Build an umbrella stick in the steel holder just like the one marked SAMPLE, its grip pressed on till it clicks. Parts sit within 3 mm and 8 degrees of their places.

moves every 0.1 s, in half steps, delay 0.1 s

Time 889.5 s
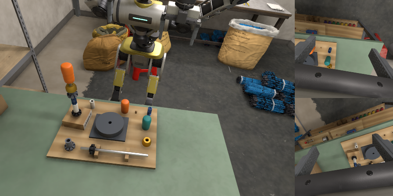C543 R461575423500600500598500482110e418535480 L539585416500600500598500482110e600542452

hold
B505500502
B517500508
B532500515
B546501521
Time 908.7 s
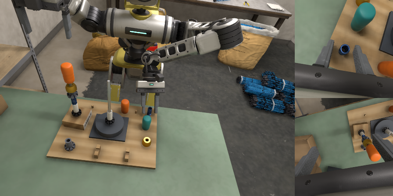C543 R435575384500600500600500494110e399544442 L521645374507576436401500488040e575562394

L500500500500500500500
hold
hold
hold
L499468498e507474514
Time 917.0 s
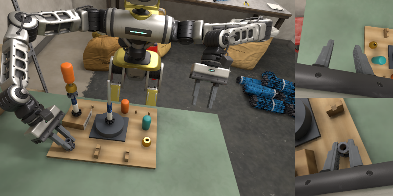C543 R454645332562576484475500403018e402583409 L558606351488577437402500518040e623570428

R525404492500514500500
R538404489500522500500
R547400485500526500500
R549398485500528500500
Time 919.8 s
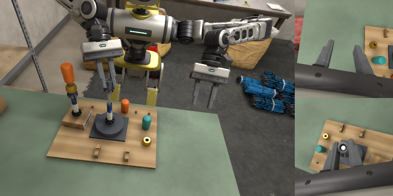C543 R484598353526577441409500459018e413541428 L558606351488577437402500518040e622569429

R500556500e497518479
R500536500e503508488
R500518502e501504494
hold
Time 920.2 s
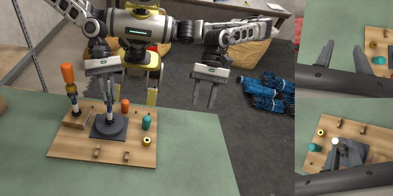C543 R484610353527577441409500459018e412545423 L558606351488576437402500518040e622569429

hold
hold
R500502500500500500536
hold
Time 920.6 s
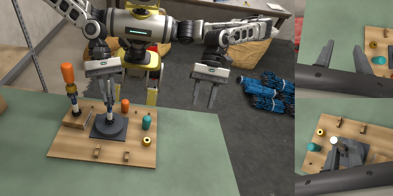C543 R484610354527576441409500459018e412545423 L558606351488577437402500518040e622569429

hold
hold
R494496515500502500500
R488492542
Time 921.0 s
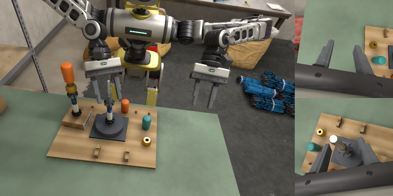C543 R484611354526577441409500459054e412545423 L558606351488577437402500518040e622569429

R499492555503506503500e483500519
R531498549509510504500e522492493
R566510533515516506500
R591516516517522506500
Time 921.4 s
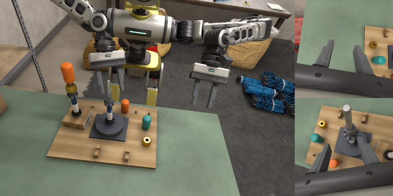C543 R487610364522579443407500464054e411544426 L558606351488577437402500518040e622569429

R597526499519526505500
R594538478522526503500
R579550455522524503500
R560556439518522502500
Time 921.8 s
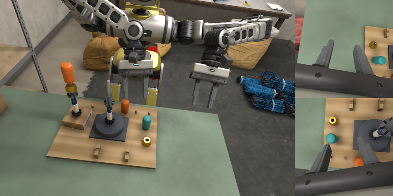C543 R507616362509588453402500482054e436542415 L558606351488577437402500518040e622569429

R545560427516522502500
R536564420516520500500
R527564430513516499500
R514560452508512500500
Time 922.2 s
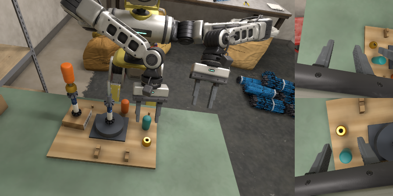C543 R517630347501594465400500498054e455556403 L558606351488577437402500518040e622569429

R505544472504508501500
R499522487502504500500
hold
hold
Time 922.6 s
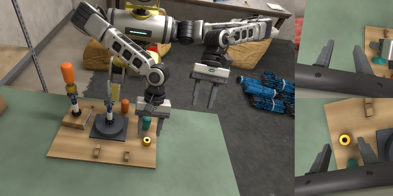C543 R518637343499595468400500503054e461566399 L558606351488577437402500518040e622569429

hold
hold
R499522494
R498544489
R499554487
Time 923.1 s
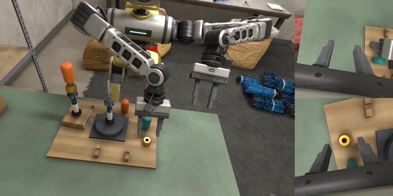C543 R518639342499595468400500503054e461566398 L558606351488576437402500518040e622569429

R498544489e501534488
R501526494e496524493
R500510498
hold
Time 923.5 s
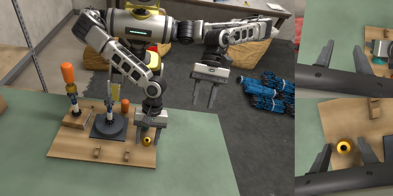C543 R518648340499595468400500503054e462573396 L558606351488577437402500518040e622569429

hold
R500500500500500500460
R500500500500500500460
R500500500500500500460
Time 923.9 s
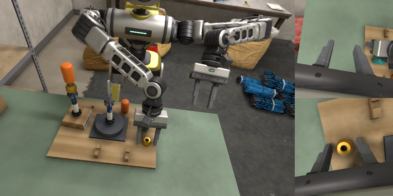C543 R518648340499595468400500503050e462573396 L558606351488577437402500518040e622569429

R500500500500500500490
R500500500500500500490
R500500500500500500490
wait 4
R498468500
R495438503
R482416508
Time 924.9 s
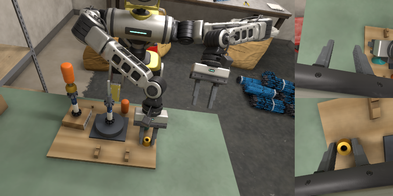C543 R518646340499595468400500503032e461572396 L558606351488577437402500518040e622569429

R470412513
R461408515
R461410517
R461410517
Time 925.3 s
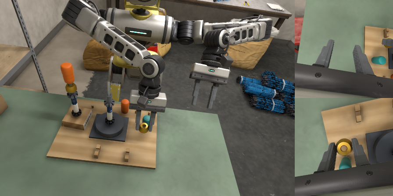C543 R512627342499595467400500503032e454561399 L558606351488577437402500518040e622569429

R459410517
R459410517
R461410517
R458410519
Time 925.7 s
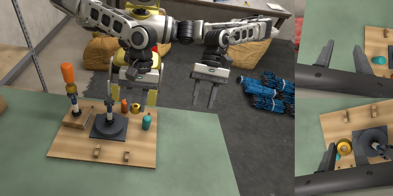C543 R504608346499595468400500503032e445552405 L558606351488577437402500518040e622569429

R456412518
R445426522
R436446527e446474536
R438474528e442482533
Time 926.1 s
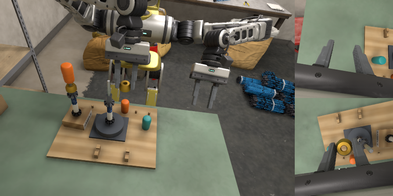C543 R494590350499595468400500503032e437545411 L558606351488577437402500518040e622569429

R449496523e451494523
R470506511e470500511
hold
hold
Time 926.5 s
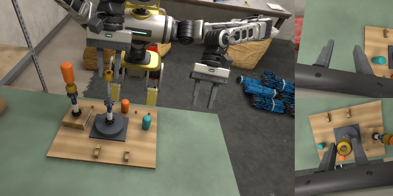C543 R483587354499595468400500503032e427543416 L558606351488577437402500518040e622569429

hold
R500514498
R500528498
R500538500
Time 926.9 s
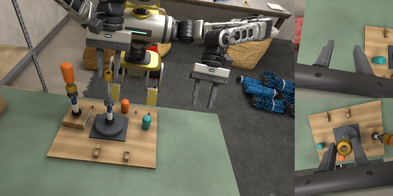C543 R483588354499595468400500503032e427543416 L558606351488577437402500518040e622569429

R500546500
R500562500
R500572500
R500562500
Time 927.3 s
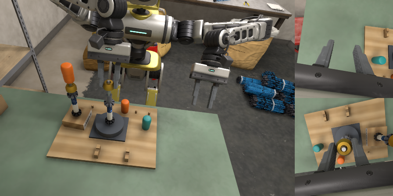C543 R483596354498595468400499503032e425546414 L558606351488577437402500518040e622569429

R500542500
R500522500
hold
hold
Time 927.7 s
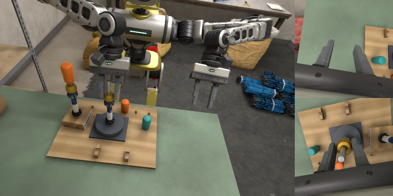C543 R483608354499595468400500503032e424549412 L558606351488577437402500518040e622569429

R500502500500500500522
hold
hold
hold
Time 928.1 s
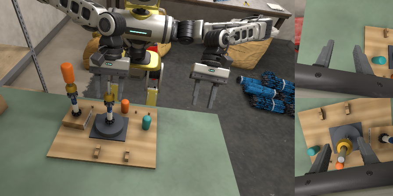C543 R483608354499595468400500503054e424549412 L558606351488577437402500518040e622569429

R500498516
R504494544
R511502564496498499500e487478528
R520524571490494500500
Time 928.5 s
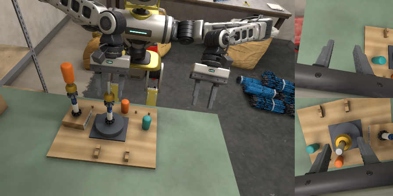C543 R483608358499595468400500503054e423548413 L558606351488577437402500518040e622569429

R528546569485490501500
R534560562484488500500
R536568554484486500500
R536572548482486500500
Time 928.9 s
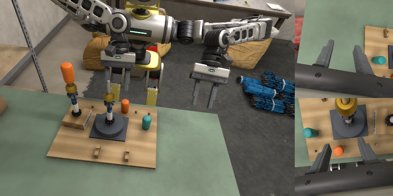C543 R489616373501591458400500497054e423544417 L558606351488577437402500518040e622569429

R529568534484490498500
R517560514490494498500e536508480
R508542500496496499500
hold
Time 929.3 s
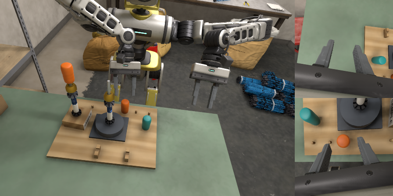C543 R495630380506586449401500489054e431544414 L558606351488577437402500518040e622569429

R500502500
hold
R500500500
R501512494
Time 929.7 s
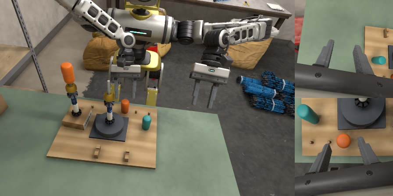C543 R495632380506585448401500488054e432545413 L558606351488577437402500518040e622569429

R501532488
R502546484
R502546482
R503532486
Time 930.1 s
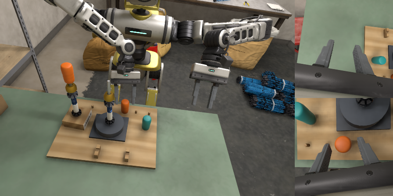C543 R495639377506586448401500488054e434549409 L558606351488577437402500518040e622569429

R501516494
hold
hold
hold
R500498500500500500460
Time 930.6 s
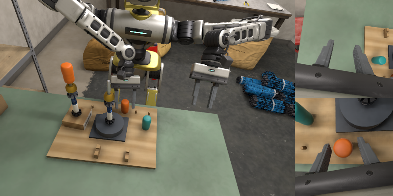C543 R496643376506585448401500488054e435552406 L558606351488577437402500518040e622569429

R500498500500500500460
R500500500500500500460
R500500500500500500490
R500500500500500500490
R500500500500500500490
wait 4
R499466498e493476519
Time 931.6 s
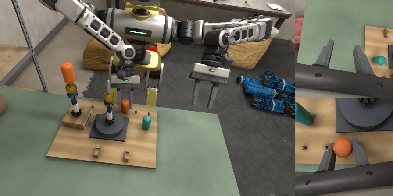C543 R496642376506585448401500488032e435552407 L558606351488577437402500518040e622569429

R497430495e481460536
R494406490e466458545
R490400483e460468544
R487396476e459474541
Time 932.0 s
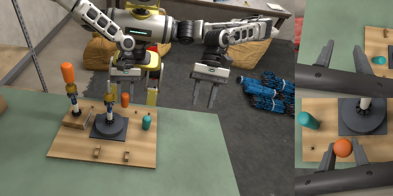C543 R495630375506585448401500488032e431545413 L558606351488576437402500518040e622569429

R485394476e464480539
R485394476e471484534
R487394476
R488396474
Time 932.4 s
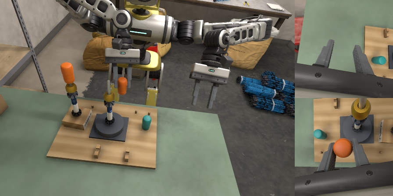C543 R492608370506585448401500488032e423541421 L558606351488577437402500518040e622569429

R486398474
R478408464
R473426452
R468462445
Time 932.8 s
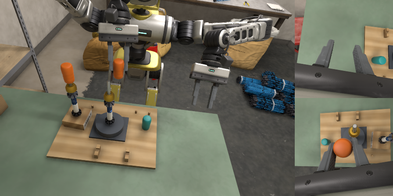C543 R489586364506585448401500488032e421539424 L558606351488576437402500518040e622569429

R472490448
R481502467
hold
hold
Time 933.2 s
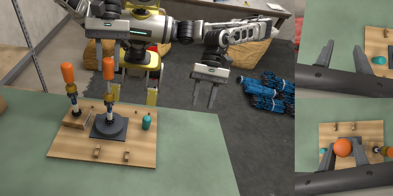C543 R483581354506586449401500488032e420541422 L558606351488577437402500518040e622569429

hold
hold
hold
R501512502
R501524502e498500501
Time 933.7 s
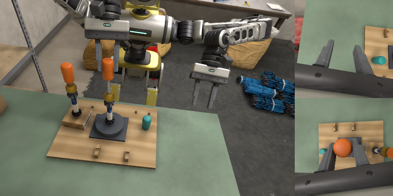C543 R483581354506585448401500488032e420541422 L558606351488577437402500518040e622569429

R500532500
R500530500
R500536500
R500538500
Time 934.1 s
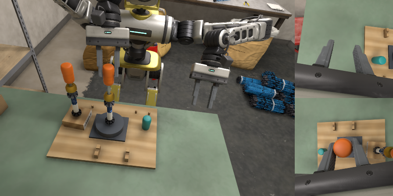C543 R483587354506585448401500488032e419542421 L558606351488577437402500518040e622569429

R500532500
R500526500
R500524500
R498532501
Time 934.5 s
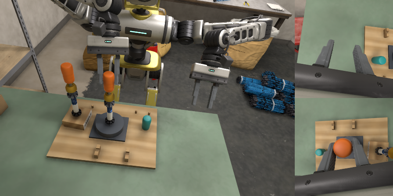C543 R484593354506585447401500488032e419544420 L558606351488576437402500518040e622569429

R498532500
hold
hold
R496520499
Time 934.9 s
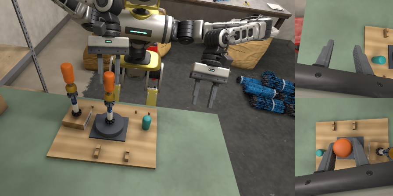C543 R484593354506584446401500488032e418544420 L558606351488576437402500518040e622569429

R496508499
R499498498
R500488500
R500486500
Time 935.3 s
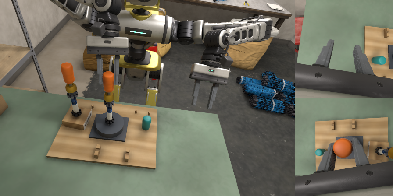C543 R483593354506585448401500488032e418544420 L558607351488577437402500518040e622569429

hold
hold
hold
R500506502
R500514502
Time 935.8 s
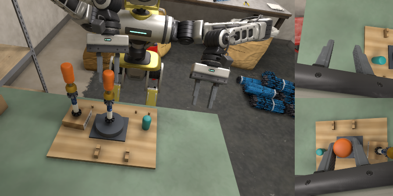C543 R483591354506585448401500488032e419544420 L558606351488577437402500518040e622569429

hold
R500504500
hold
hold
R498502500500500500534
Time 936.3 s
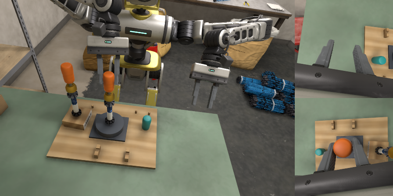C543 R483593354506585448401500488032e418544420 L558606351488577437402500518040e622569429

hold
hold
hold
R500486508
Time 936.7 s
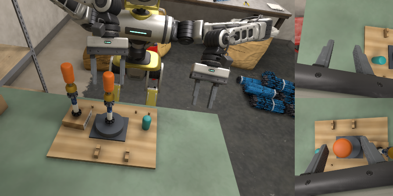C543 R483593354506585448401500488066e418544420 L558606351488577437402500518040e622569429

R498462526e497482522
R496440542e493474535
R495426552
R494430548
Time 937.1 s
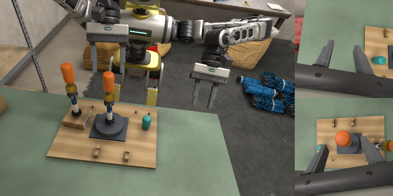C543 R483584360506585448401500488066e417541424 L558606351488576437402500518040e622569429

R496442540
R498462526
hold
R500496502
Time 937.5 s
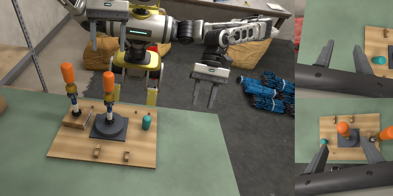C543 R482573368506585448401500488066e416538430 L558606351488577437402500518040e622569429

hold
R500500500
hold
hold
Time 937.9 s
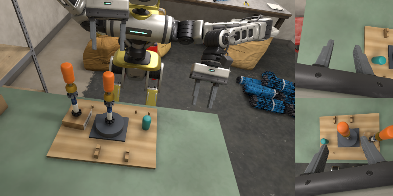C543 R482573368506585448401500488066e416537430 L558606351488577437402500518040e622569429

hold
hold
hold
hold
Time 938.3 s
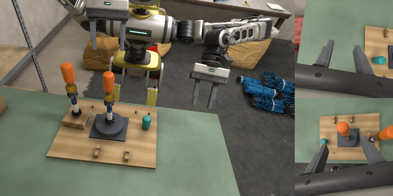C543 R482573368506585448401500488066e416537430 L558606351488577437402500518040e622569429

done
